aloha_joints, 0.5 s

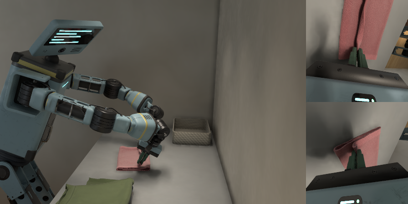R joints 95 19 -91 53 108 -90 -55, 528 -130 38, -43 25 -87, -90 -1 44, 4. L joints 102 14 -107 49 -56 82 -59, 537 108 39, -42 -28 -86, -90 0 44, 5. Torso joints 451. Base. Camera 463 -1852 682, 7 98 -20, 100 -6 3
[1.773, 0.250, -1.875, 0.856, -0.971, 1.438, -1.024, 0.05, 1.657, 0.327, -1.586, 0.931, 1.885, -1.563, -0.956, 0.04, 0.451, 0.000, 0.000, 0.000]

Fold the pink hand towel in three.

[1.783, 0.272, -1.877, 0.905, -0.985, 1.403, -1.009, 0.12, 1.675, 0.345, -1.625, 0.970, 1.900, -1.521, -0.945, 0.17, 0.452, 0.000, 0.000, 0.000]
